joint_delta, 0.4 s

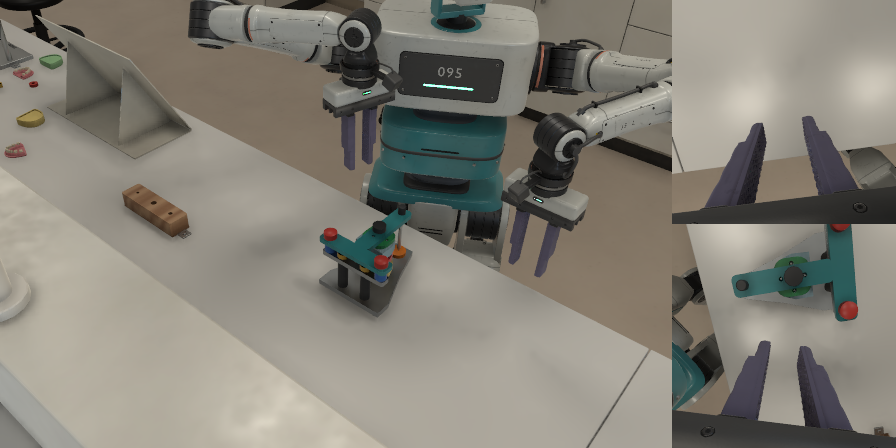R joints 121 46 -90 125 -60 94 -142, 319 -153 251, 2 2 -100, 68 -74 0, 30. L joints 116 39 -110 101 109 -83 27, 460 179 167, 0 0 -100, -50 -87 0, 40. Torso joints 389. Base. Camera 1403 4 966, -77 -14 -62, -19 98 1

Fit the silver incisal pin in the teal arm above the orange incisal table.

R562607508454547613453500 L501500500500500499500500 B500500500
